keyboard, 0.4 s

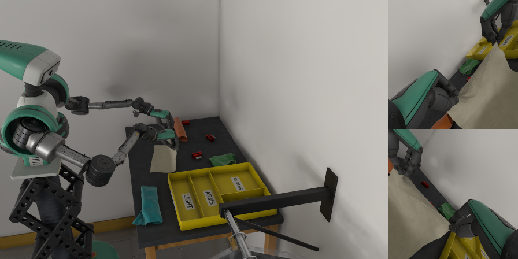R -123 920 1563, 38 92 12, 77 -39 50, 0, tips 13 42 125, 23 49 125, 4 51 126, -13 47 122, -28 49 109. L -160 934 1774, 38 92 -9, -89 40 22, 0, tips 13 -37 125, 20 -50 125, 3 -51 126, -12 -47 122, -27 -49 109. Base. Camera 1069, -1 47 88, 100 3 0

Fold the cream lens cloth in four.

R> d17 f15 w3 q1 j1 L> d17 f17 w3 j1
